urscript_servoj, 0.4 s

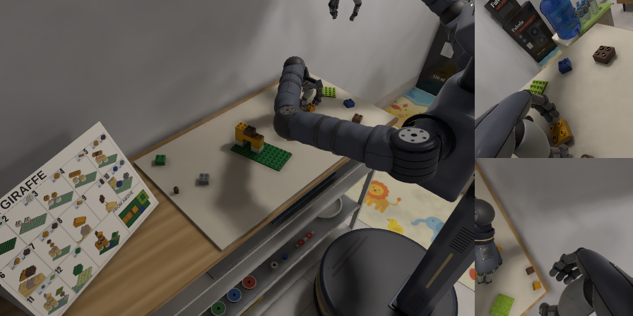R joints 102 54 -68 92 89 -86 15, 569 -261 330, 0 0 -100, 91 42 0, 44, tips 15 17 124, 21 76 125, 4 76 125, -12 77 122, -28 79 109. L joints 77 8 -82 67 100 -62 -45, 548 -104 36, 0 0 -100, 11 99 0, 44, tips 15 -17 124, 24 -76 125, 6 -76 126, -10 -40 66, -21 -39 59. Torso joints 569. Camera -72 937 889, 50 -51 -70, -71 -70 0
servoj([1.7887, 0.9419, -1.1902, 1.6098, 1.5579, -1.4960, 0.2615]) # right
rq_move(138) # right
set_thumb([0.015, 0.017, 0.124]) # right
set_index([0.021, 0.076, 0.125]) # right
set_middle([0.004, 0.076, 0.125]) # right
set_ring([-0.012, 0.077, 0.122]) # right
set_little([-0.028, 0.079, 0.109]) # right
servoj([1.3375, 0.1369, -1.4346, 1.1612, 1.7526, -1.0815, -0.7798]) # left
rq_move(137) # left
set_thumb([0.015, -0.017, 0.124]) # left
set_index([0.024, -0.076, 0.125]) # left
set_middle([0.006, -0.076, 0.126]) # left
set_ring([-0.010, -0.040, 0.066]) # left
set_little([-0.021, -0.039, 0.059]) # left
set_torso([0.569])

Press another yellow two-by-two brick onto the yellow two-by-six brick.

rq_move(139) # right
servoj([1.3219, 0.1337, -1.4371, 1.1523, 1.7450, -1.0728, -0.7931]) # left
rq_move(172) # left
set_thumb([0.015, -0.024, 0.124]) # left
set_index([0.024, -0.070, 0.125]) # left
set_middle([0.006, -0.070, 0.125]) # left
